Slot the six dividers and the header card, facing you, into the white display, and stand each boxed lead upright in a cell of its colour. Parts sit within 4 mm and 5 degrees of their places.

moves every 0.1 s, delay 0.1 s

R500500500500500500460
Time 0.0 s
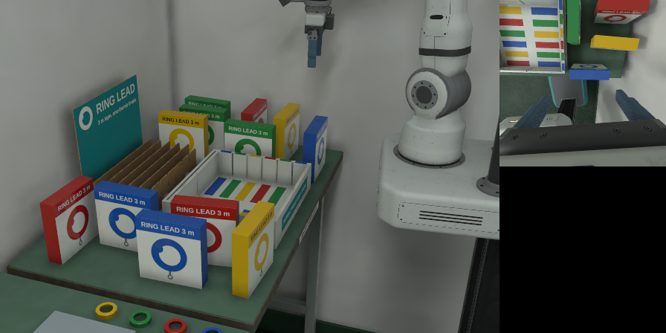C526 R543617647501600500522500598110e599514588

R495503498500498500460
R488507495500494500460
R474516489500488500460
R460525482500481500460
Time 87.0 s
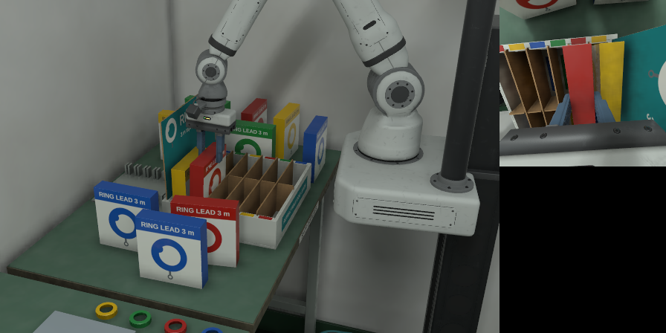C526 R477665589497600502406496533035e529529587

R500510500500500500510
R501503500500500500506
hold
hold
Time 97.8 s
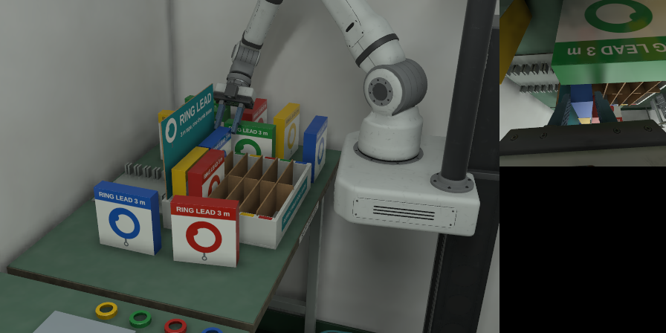C526 R484662642476575439594504467039e535543638

R502476506
R500468500
R500455500
R501446500
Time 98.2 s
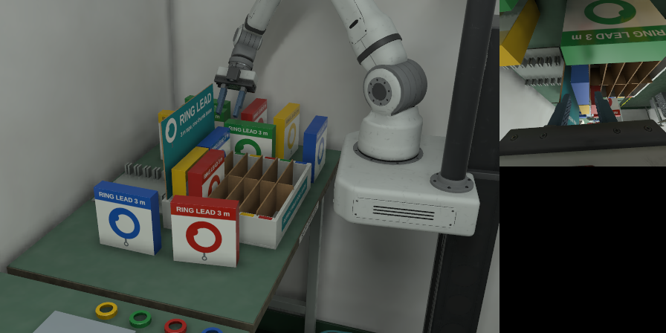C526 R484649644476575439594504467039e540536633

R500443500
R499443500
R499446502501498500515
R499460510504492499500
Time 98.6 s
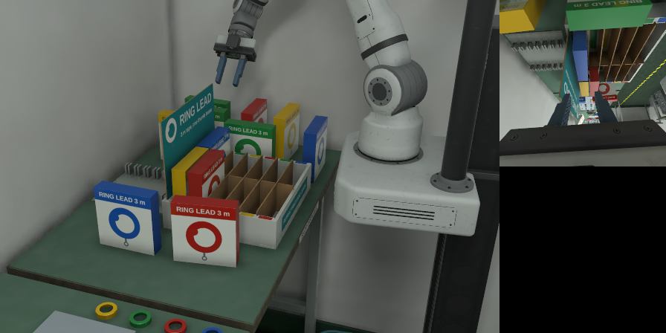C526 R484626644476576439595504468039e548528624

R497478521507484498500
R496505536511475498500
R496525547515468498500
R498537553517464500500
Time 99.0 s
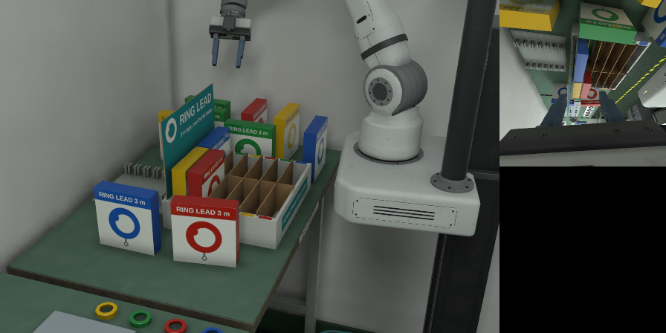C526 R484623654493583445600504493054e546530626

R497540555518463502500
R496541555517463505500
R492541555517463507500
R487540554516463510500
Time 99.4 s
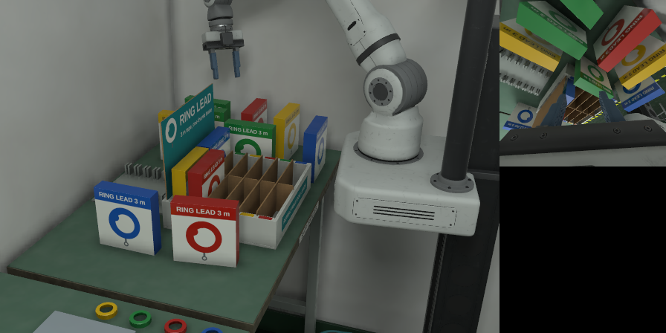C526 R483641679514595471587502548054e533544637

R481539552515463512500
R474538547513464513500
R470536540511466513500
R473528528508474511500
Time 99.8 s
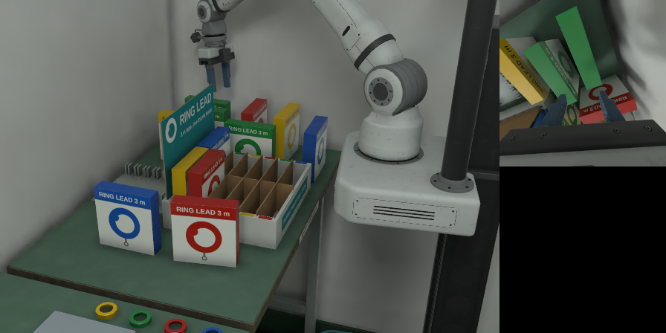C526 R475656698507600494554501584054e527553643

R481518517505483508500
R491508508503491504500
R497503503
hold
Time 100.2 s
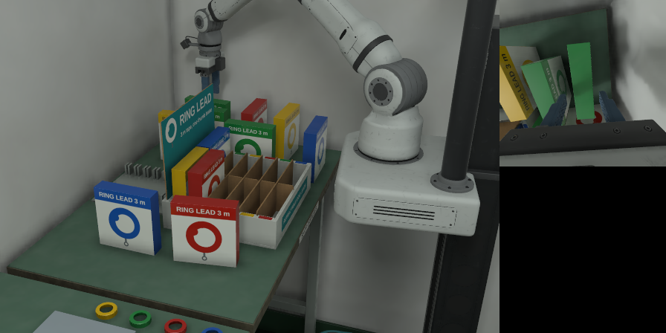C526 R470660703501600500539500592054e525557645

hold
R500505500
R500510501
R500517501
R500518501500500501500
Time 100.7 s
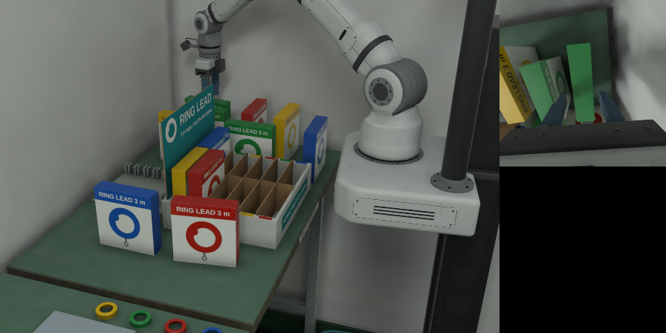C526 R470663703501600500539500592054e525559646

R500516500
R500511500
R500505500
hold
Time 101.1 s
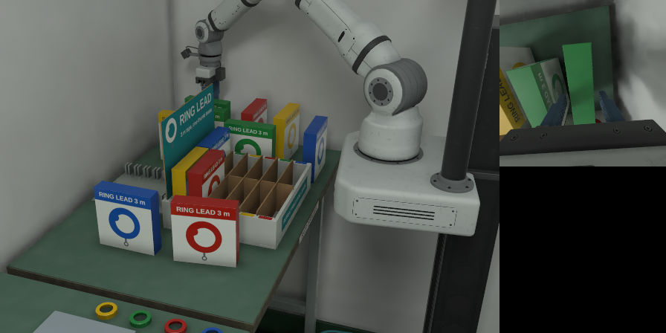C526 R470669703500600500539500592054e524561647

hold
R500500500500500500477
R500500500
hold
hold
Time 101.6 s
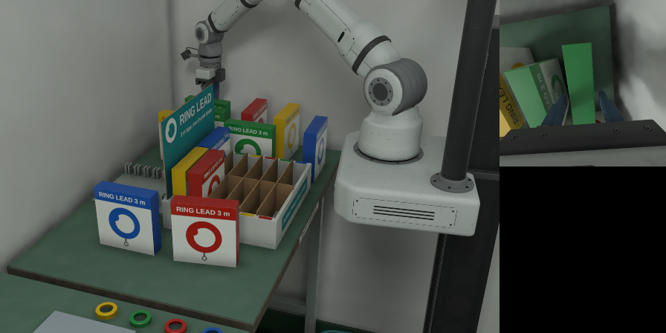C526 R470669704500600500539500592044e524561647

hold
hold
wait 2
R501490499500499500500
R502479498500498500500
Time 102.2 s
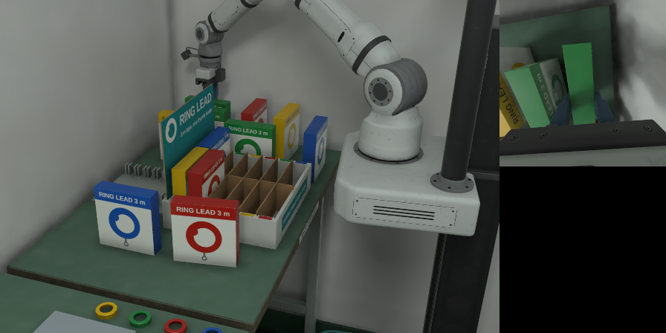C526 R470669703501600500539500592035e524561647

R504459496500496500500
R506444494500495500500
R506432494500494500500
R507430493500493500500
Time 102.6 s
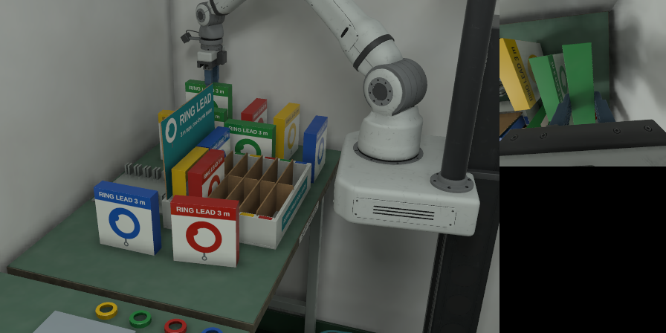C526 R472648701501600500533500594035e529550641

R509434491501490500500
R514442486501485500500
R524460475501474500500
R534477464501464500500
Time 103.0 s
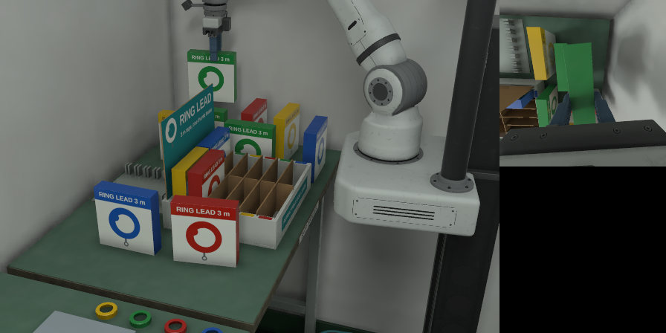C526 R476627697501600501517499599035e535541635

R542490455501455500500
R544495450501451500500
R541499445501449500500
R535500441501449500500
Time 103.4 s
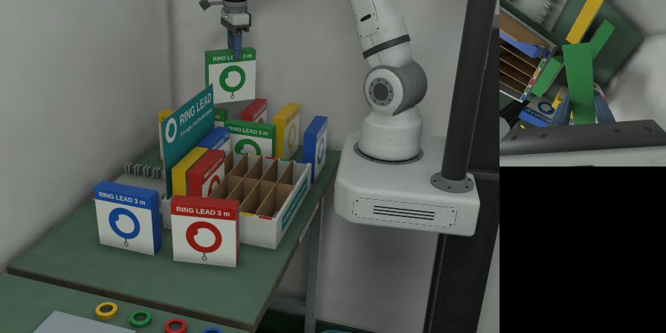C526 R491624678499600502456497590035e549526620

R526500437500449500500
R518499434500451500500
R505499433500465501500
R494502434500482501500
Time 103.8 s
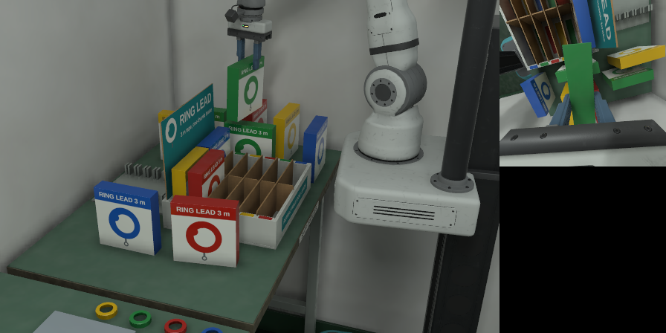C526 R500624652497600502409497542035e562518603

R485511442499494500500
R481524452
R482540465
R486549475
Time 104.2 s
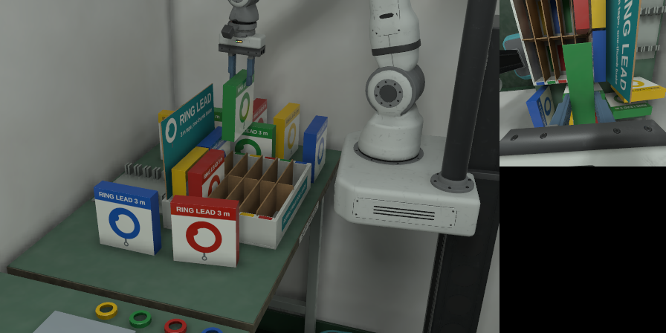C526 R493633629497600502405496532035e560517597

R491543485
R494530492
R497514496
hold
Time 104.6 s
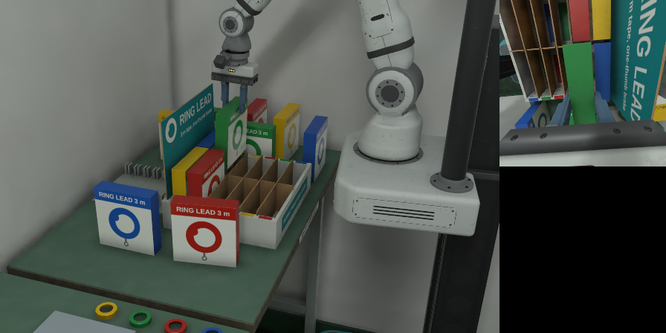C526 R490646625497600501406497533035e551520600

hold
hold
R500504501
R500510501
R500518501
